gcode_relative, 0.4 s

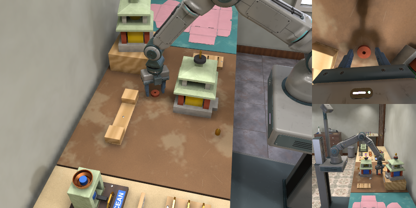R 624 -9 16, 0 0 -100, -84 -54 0, 60. Base. Camera 383 860 873, 18 -67 -72, -96 -26 0

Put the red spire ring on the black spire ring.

G91 G1 X0.3 Y0.0 Z0.0 A0.0 B0.0 C0.0 S24.9
